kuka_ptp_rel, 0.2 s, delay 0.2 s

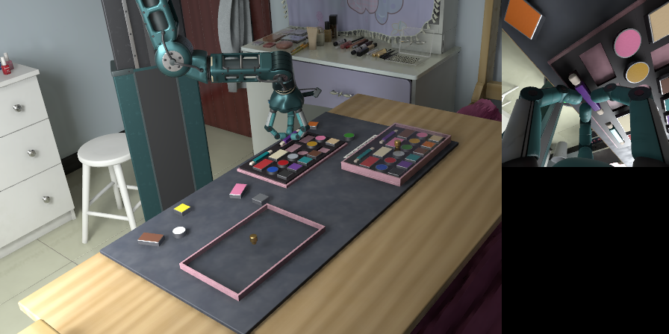R joints -78 3 82 38 -78 98, 84 328 26, 2 -2 -100, 90 -43 3, 14, tips 0 -15 134, 16 9 136, -12 7 135. Torso joints 820. Base. Camera 1492 -46 730, -87 16 -47, 23 97 -10

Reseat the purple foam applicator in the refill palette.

PTP_REL {A1 0.03, A2 0.25, A3 -0.74, A4 -0.06, A5 0.20, A6 -0.19}
GRIP(0.1)
